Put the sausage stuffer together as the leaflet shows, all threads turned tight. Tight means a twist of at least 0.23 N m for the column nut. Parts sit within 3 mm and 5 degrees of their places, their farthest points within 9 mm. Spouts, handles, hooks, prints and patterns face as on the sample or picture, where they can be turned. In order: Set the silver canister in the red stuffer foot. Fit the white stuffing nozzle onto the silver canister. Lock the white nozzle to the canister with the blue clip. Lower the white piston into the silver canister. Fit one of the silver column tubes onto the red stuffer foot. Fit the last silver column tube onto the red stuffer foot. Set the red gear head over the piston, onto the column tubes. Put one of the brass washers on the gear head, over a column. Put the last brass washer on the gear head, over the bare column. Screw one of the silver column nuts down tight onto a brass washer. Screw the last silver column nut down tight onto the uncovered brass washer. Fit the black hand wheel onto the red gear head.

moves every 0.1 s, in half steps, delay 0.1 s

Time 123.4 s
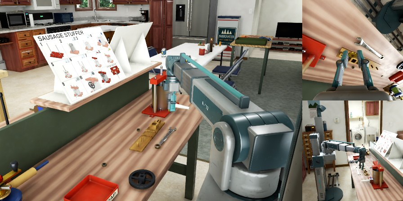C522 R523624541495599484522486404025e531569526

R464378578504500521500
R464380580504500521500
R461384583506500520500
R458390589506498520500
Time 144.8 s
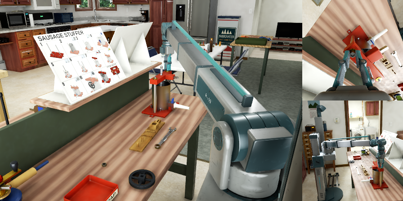C522 R523593617501600501534501406016e527541591

R498500501501644502500
R498500501502644503500
R498500501502644503500
R498500501502646503500
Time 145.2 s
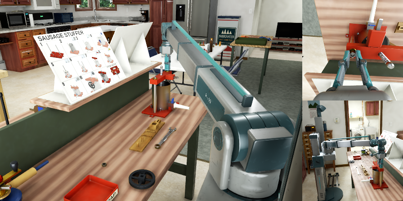C522 R523593616501600501456501410016e527541592

R499500503502646503500
R499500503502646503500
R499500503502644503500
R499500503502644503500
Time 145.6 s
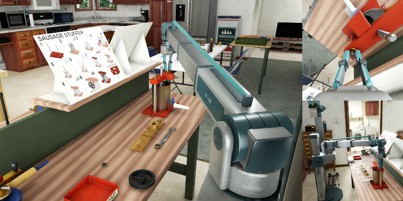C522 R523594616501600501405501470016e527541591

R499500503502644503500
R499500503502644503500
R499500503502646503500
R501500502502646503500
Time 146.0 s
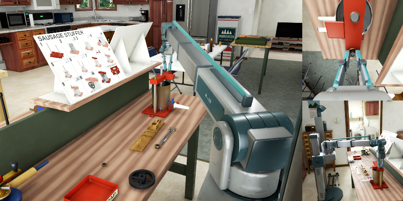C522 R523594616501600501412500547016e527541591

R501500502502646503500
R501500502502644503500
R501500502502644503500
R501500502501644502500
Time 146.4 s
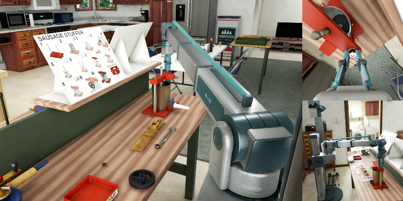C522 R523594616500600501473499596016e527541592

R501500502501646502500
R501500502501646502500
R501500502501646502500
R500500500502644503500
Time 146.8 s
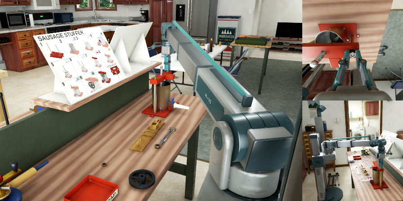C522 R523594617501600501551499586016e527541592

R500500500501620502500
R500500500501578502500
hold
hold
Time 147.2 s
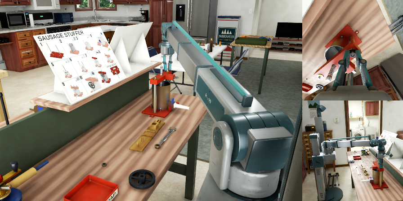C522 R523594617500600501591499540016e527541592

hold
hold
R500500500500500500510
R500500500501500502509
hold
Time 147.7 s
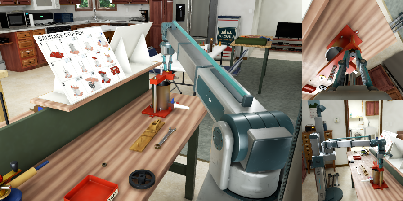C522 R523594617500600501593499538017e527541592

hold
R500500500500492500500
R500500500499456498500
R500500500501412497500
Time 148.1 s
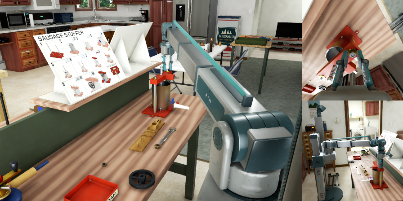C522 R523594617500600501592500540025e527541591

R500500500501378497500
R500500500501362497500
R500500500499356498500
R500500500499356498500
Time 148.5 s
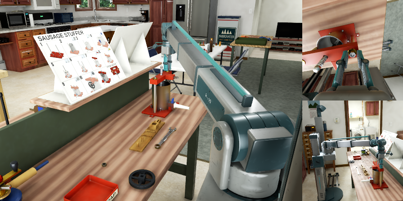C522 R523594617500600502550498587025e527541591

R500500500499354498500
R500500500499356498500
R500500500499356498500
R500500500499356498500
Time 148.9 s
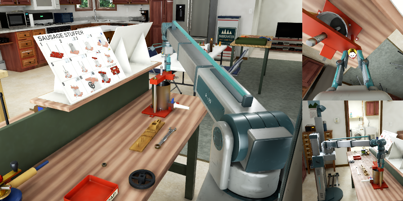C522 R523594617500600501472499596025e527541591

R500500500499354498500
R500500500501354497500
R500500500501354497500
R500500500501356497500
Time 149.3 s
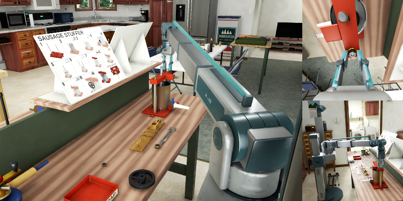C522 R523594617500600501411500546025e527541592

R500500500499356498500
R500500500499356498500
R500500500499356498500
R500500500499356498500
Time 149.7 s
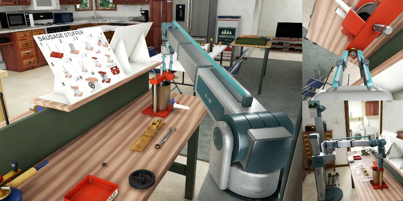C522 R523594617500600501405501468025e527541591

R500500500499354498500
R500500500499354498500
R500500500499354498500
R500500500501356497500
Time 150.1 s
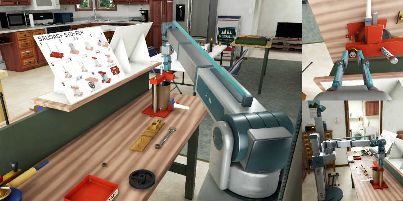C522 R523594617500600501458501409025e527541592

R500500500501356497500
R500500500502356499500
R500500500499356498500
R500500500499362498500
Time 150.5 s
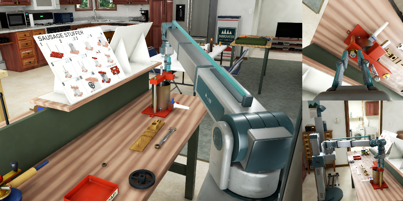C522 R523594617500600502536501407025e527541591

R500500500499400498500
R500500500500442500500
hold
R500500500500494500483
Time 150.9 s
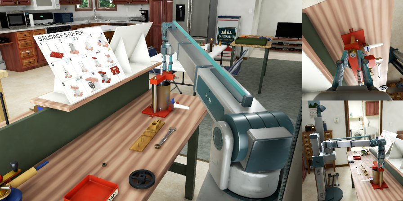C522 R523594617500600501578501438025e527541592

hold
hold
hold
hold
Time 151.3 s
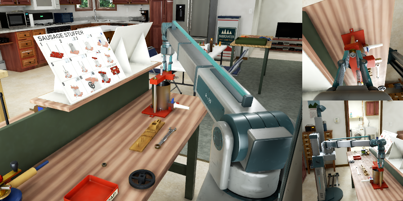C522 R523594617500600501579500439017e527541592

hold
R500500500500508500500
R500500500501546502500
R500500500501588502500
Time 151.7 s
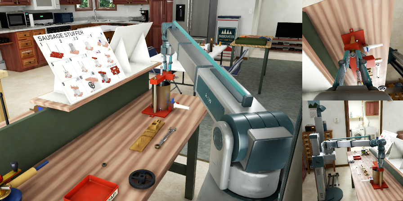C522 R523594617500600501578500437016e527541592

R500500500501622502500
R500500500501638502500
R500500500501642502500
R498500501502644503500
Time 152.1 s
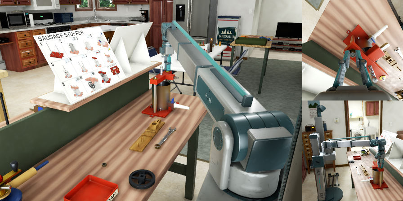C522 R523594617501600501525501403016e527541592

R498500501502644503500
R498500501502646503500
R498500501501646502500
R498500501501646502500
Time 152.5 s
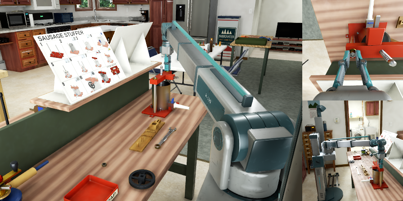C522 R523594616501600501447501415016e527541591

R499500503502644503500
R499500503502644503500
R499500503502644503500
R499500503502644503500
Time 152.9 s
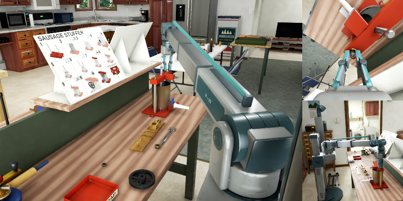C522 R523594616501600501402501479016e527541592

R499500503502644503500
R499500503502646503500
R501500502502646503500
R501500502502646503500
